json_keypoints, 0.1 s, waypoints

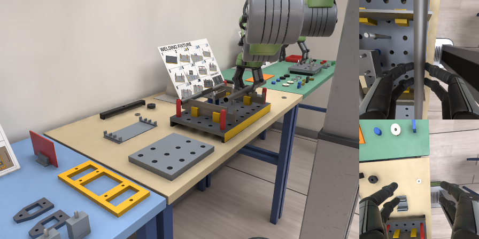R 254 -585 1049, 0 0 -100, -100 6 0, 87, tips 18 -52 147, 18 52 147, -18 52 147, -18 -52 147. L 263 -117 1004, 0 0 -100, -100 0 0, 15, tips 18 15 146, 18 -15 146, -18 -15 146, -18 16 145. Base. Camera -209 883 1322, 58 -72 -38, -78 -63 -1
{"right": {"points": [254.3, -584.9, 1169.5, 307.7, -587.8, 1049.4, 200.6, -581.8, 1049.5], "thumb": [18.4, -51.7, 146.7], "index": [18.4, 51.6, 146.9], "middle": [-18.4, 51.7, 146.9], "ring": [-18.4, -51.7, 146.7]}, "left": {"points": [262.8, -117.6, 1124.2, 245.8, -117.4, 1004.1, 280.4, -117.2, 1004.2], "thumb": [18.4, 15.3, 145.8], "index": [18.4, -15.3, 145.5], "middle": [-18.4, -14.8, 145.6], "ring": [-18.4, 15.6, 145.4]}, "base": [0.0, 0.0, 0.000]}

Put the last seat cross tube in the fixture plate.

{"right": {"points": [254.5, -584.2, 1170.1, 308.3, -587.1, 1050.0, 200.6, -581.1, 1050.1], "thumb": [18.4, -51.8, 146.7], "index": [18.4, 52.5, 146.8], "middle": [-18.4, 52.5, 146.9], "ring": [-18.4, -51.9, 146.7]}, "left": {"points": [262.4, -116.9, 1118.0, 252.6, -117.3, 997.9, 273.2, -117.4, 998.0], "thumb": [18.4, -5.8, 135.0], "index": [18.4, 14.9, 129.6], "middle": [-18.4, 15.8, 128.9], "ring": [-18.4, -14.2, 129.6]}, "base": [-0.5, 0.5, 0.000]}
